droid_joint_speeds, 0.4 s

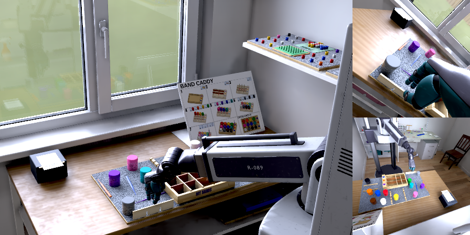R joints -14 72 17 -26 -41 43, 618 103 75, 0 0 -100, 97 -25 0, 13, tips 15 34 122, 24 61 123, 6 62 123, -8 31 78, -18 32 70. Torso joints 691. Base. Camera -386 1013 1000, 64 -65 -41, -70 -71 3

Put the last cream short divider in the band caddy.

[-0.01, -0.08, 0.017, -0.04, 0.07, 0.06, 0.86, 0.000, 0.000, 0.000, 0.000, 0.000, 0.000, 0.000, 0.000, 0.000, 0.000, 0.000, 0.000, 0.000, 0.000, 0.000, 0.000, 0.000, 0.000, 0.000]
